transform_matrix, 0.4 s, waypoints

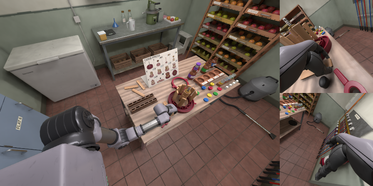R 423 -451 501, 0 0 -100, 100 0 0, 96, tips 15 -12 123, 26 105 124, 5 106 125, -16 106 122, -40 102 103. L 582 249 21, 22 -6 -97, -98 -5 -21, 15, tips 15 -25 125, 22 -66 126, 5 -43 73, -11 -40 65, -27 -38 59. Base. Head 65 54. Camera 190 66 789, 24 53 -81, 91 -42 0
right matrix: 0.000 1.000 0.000 0.423 1.000 0.000 0.000 -0.451 0.000 0.000 -1.000 0.501; gripper: 0.096; thumb: 0.015 -0.012 0.123; index: 0.026 0.105 0.124; middle: 0.005 0.106 0.125; ring: -0.016 0.106 0.122; little: -0.040 0.102 0.103
left matrix: 0.040 -0.975 0.217 0.582 -0.996 -0.055 -0.064 0.249 0.074 -0.214 -0.974 0.021; gripper: 0.015; thumb: 0.015 -0.025 0.125; index: 0.022 -0.066 0.126; middle: 0.005 -0.043 0.073; ring: -0.011 -0.040 0.065; little: -0.027 -0.038 0.059
base: 0.000 0.000 0.000
head: 1.142 0.946

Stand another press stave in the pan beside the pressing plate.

left matrix: 0.045 -0.988 0.145 0.583 -0.997 -0.053 -0.050 0.259 0.057 -0.143 -0.988 0.060; gripper: 0.000; thumb: 0.015 -0.029 0.125; index: 0.022 -0.063 0.125; middle: 0.005 -0.043 0.069; ring: -0.011 -0.040 0.061; little: -0.027 -0.039 0.056
